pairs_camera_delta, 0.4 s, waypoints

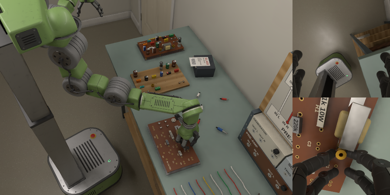R 193 216 1217, 5 68 73, 80 -46 37, 14, tips 18 -15 147, 18 15 147, -18 13 146, -18 -12 146. L -360 -541 1652, 0 63 78, 100 2 -2, 126, tips 18 74 147, 18 -74 147, -18 -74 147, -18 74 147. Base. Camera 1124, -1 -63 -77

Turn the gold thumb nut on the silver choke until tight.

R: position x=-14 y=+3 z=-2 rotation rx=+0.3 ry=+31.5 rz=+38.6 grip=-14 thumb thumb_x=+0 thumb_y=+4 thumb_z=-2 index index_x=+0 index_y=-7 index_z=-3 middle middle_x=+0 middle_y=-8 middle_z=-3 ring ring_x=+0 ring_y=+8 ring_z=-3 | L: position x=+0 y=+0 z=+0 | base forward=+0 left=+0 turn_left=+0.0
